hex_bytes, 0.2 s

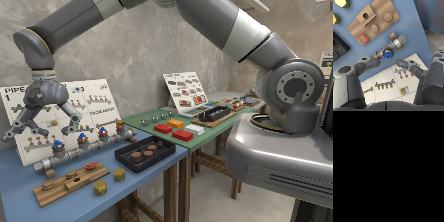R -366 223 521, 0 100 0, -98 0 -17, 39, tips 0 -32 158, 30 121 160, 0 30 160, -30 123 159. Base. Camera 1199, 0 27 96, 100 1 0

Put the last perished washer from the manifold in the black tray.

8028048A8800800800BED800800800800800800800800800800800800800800800
